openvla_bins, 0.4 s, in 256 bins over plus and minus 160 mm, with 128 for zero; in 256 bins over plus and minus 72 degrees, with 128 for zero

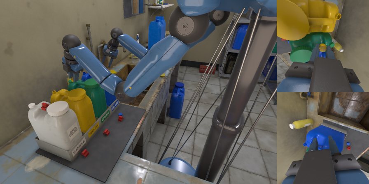R -223 -193 1061, -41 72 56, 91 31 27, 37. L -354 -78 838, -28 61 75, -79 -58 18, 26. Base. Camera 1039, -1 -85 -53

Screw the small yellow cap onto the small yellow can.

128 128 128 128 128 128 101 94 145 115 136 84 77 0 128 128 128
